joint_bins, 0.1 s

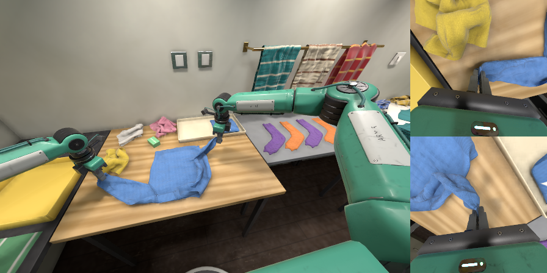R joints 105 35 -113 89 -78 76 -8, 652 -202 885, 1 0 -100, 85 -53 1, 3. L joints 90 60 -98 104 88 -82 12, 572 346 839, 0 -1 -100, -52 -85 0, 5. Torso joints 539. Base. Head -12 38. Camera 140 -17 1342, 76 -16 -62, -21 -98 0

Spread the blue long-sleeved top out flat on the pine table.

127 133 128 131 126 128 113 11 128 128 128 128 128 128 128 7 128 128 128 128 128 128
